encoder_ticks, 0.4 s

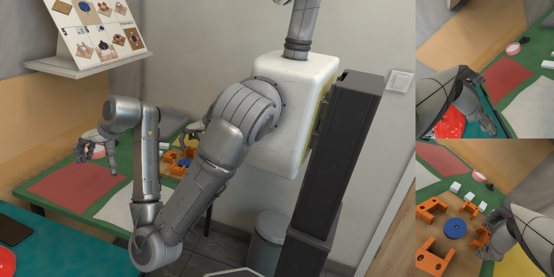R joints 13 51 -55 136 5 -78 63, 450 -199 56, 0 -1 -100, 99 17 0, 47, tips 13 18 134, 26 81 135, 7 81 136, -11 46 60. L joints 14 20 -11 143 13 -115 28, 487 263 196, 0 0 -100, -100 0 0, 104, tips 9 10 133, 25 -112 135, 6 -113 135, -11 -113 131. Torso joints 760. Base. Camera -118 771 696, 40 -79 -46, -86 -50 10
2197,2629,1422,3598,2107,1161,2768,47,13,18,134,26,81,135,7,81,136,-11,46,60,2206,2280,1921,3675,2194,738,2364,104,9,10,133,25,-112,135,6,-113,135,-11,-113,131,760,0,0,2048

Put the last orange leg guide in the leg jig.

2191,2627,1420,3589,2099,1171,2767,32,13,39,130,25,72,134,7,69,133,-11,45,61,2206,2280,1921,3675,2194,738,2364,104,9,10,133,25,-112,135,6,-113,135,-11,-113,131,760,0,0,2048
